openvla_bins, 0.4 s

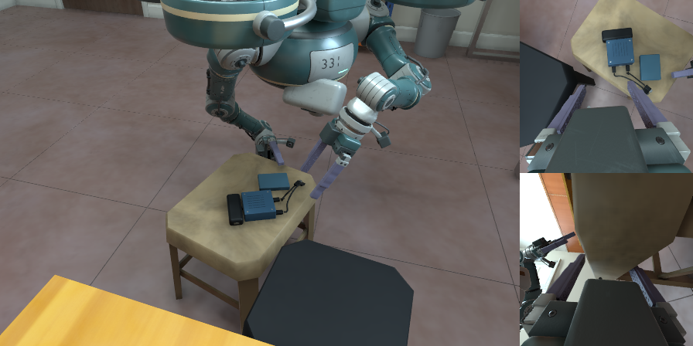R 56 3 1055, 23 62 -75, 0 77 64, 80. L 112 14 810, -47 73 50, -14 -62 77, 80. Camera 940, 0 -78 -63

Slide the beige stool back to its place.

128 130 126 127 128 128 255 128 128 128 128 128 128 254
